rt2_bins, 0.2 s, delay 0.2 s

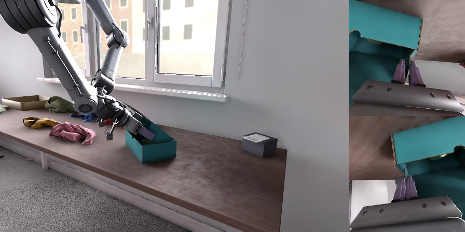R 402 -129 115, 73 32 -60, -38 92 3, 6. L 314 70 113, 73 33 -60, -43 90 -3, 16. Base. Camera 421 -933 387, 9 97 -23, 100 -9 4

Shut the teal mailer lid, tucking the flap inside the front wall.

0 128 128 128 128 128 128 254 117 127 136 130 130 125 191 128 128 128
